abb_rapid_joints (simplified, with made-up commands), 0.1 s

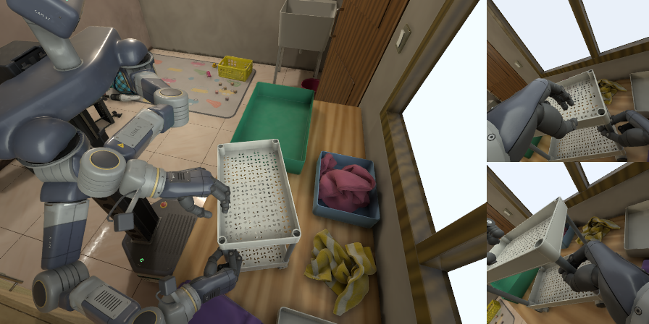R joints 82 51 -63 82 112 -75 12, 483 -308 197, -2 94 -34, 100 0 -6, 0, tips 15 47 122, 25 51 126, 6 53 123, -11 43 56, -22 41 51. L joints -51 98 -78 37 24 -109 97, 458 -273 328, 40 -2 -92, -84 -42 -35, 23, tips 15 -28 124, 24 -66 125, 6 -66 126, -10 -40 66, -21 -39 59. Torso joints 575. Base. Camera 547 -509 788, -7 64 -76, 99 12 1
T_ROB_R: MoveAbsJ [82.3,51.3,-62.8,82.0,112.0,-75.3,12.3], v10, fine, tool0;
T_ROB_R: g_MoveTo 0.0;
T_ROB_R: Set_thumb [15.0,46.7,121.8];
T_ROB_R: Set_index [25.2,50.5,125.6];
T_ROB_R: Set_middle [6.1,53.1,122.6];
T_ROB_R: Set_ring [-10.5,43.2,55.6];
T_ROB_R: Set_little [-22.0,41.5,51.0];
T_ROB_L: MoveAbsJ [-50.8,98.1,-77.7,37.2,23.7,-109.0,97.4], v10, fine, tool0;
T_ROB_L: g_MoveTo 23.4;
T_ROB_L: Set_thumb [15.2,-27.6,123.8];
T_ROB_L: Set_index [23.8,-65.9,125.1];
T_ROB_L: Set_middle [5.8,-65.9,125.6];
T_ROB_L: Set_ring [-9.6,-40.1,65.6];
T_ROB_L: Set_little [-21.0,-39.0,59.4];
Set_torso [574.6];
Set_base [0.0,0.0,0.0];

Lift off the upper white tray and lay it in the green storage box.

T_ROB_R: MoveAbsJ [82.3,51.3,-62.8,82.0,112.1,-75.3,12.2], v10, fine, tool0;
T_ROB_R: Set_thumb [19.0,67.7,111.3];
T_ROB_R: Set_index [19.6,36.9,119.7];
T_ROB_R: Set_middle [5.4,47.2,119.8];
T_ROB_R: Set_ring [-10.3,42.9,55.6];
T_ROB_R: Set_little [-21.6,41.4,51.0];
T_ROB_L: MoveAbsJ [-50.4,97.8,-77.7,38.0,23.6,-108.9,97.4], v40, fine, tool0;
T_ROB_L: g_MoveTo 23.6;
T_ROB_L: Set_thumb [15.2,-27.7,123.9];
T_ROB_L: Set_index [24.3,-65.8,125.1];
T_ROB_L: Set_middle [5.0,-66.1,125.5];
T_ROB_L: Set_ring [-9.6,-40.1,65.4];
T_ROB_L: Set_little [-21.5,-39.1,58.7];
